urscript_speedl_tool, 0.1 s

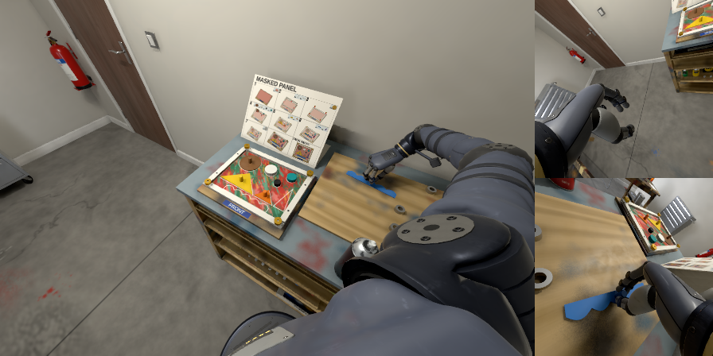R 423 588 503, 0 100 0, -99 0 -13, 8, tips 15 35 124, 24 57 125, 6 59 126, -10 42 56, -22 42 51. L -580 256 -38, 0 100 0, 17 0 -98, 34, tips 15 -22 124, 24 -72 126, 6 -71 125, -10 -40 66, -22 -39 60. Base. Head -30 49. Camera 1498, 0 75 66, 100 0 0

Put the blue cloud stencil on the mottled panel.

speedl(in_tool([-0.001, 0.000, -0.064, 0.00, 0.00, 0.00]), a=5) # right
rq_move(255) # right
set_thumb([0.000, 0.000, 0.000]) # right
set_index([0.000, 0.000, 0.000]) # right
set_middle([0.000, 0.000, 0.000]) # right
set_ring([0.000, 0.000, 0.000]) # right
set_little([0.000, 0.000, 0.000]) # right
speedl(in_tool([0.000, 0.000, 0.000, 0.00, 0.00, 0.00]), a=5) # left
rq_move(164) # left
set_thumb([0.000, 0.000, 0.000]) # left
set_index([0.000, 0.000, 0.000]) # left
set_middle([0.000, 0.000, 0.000]) # left
set_ring([0.000, 0.000, 0.000]) # left
set_little([0.000, 0.000, 0.000]) # left
set_base([0.000, 0.000, 0.00])
set_head([0.00, 0.00])
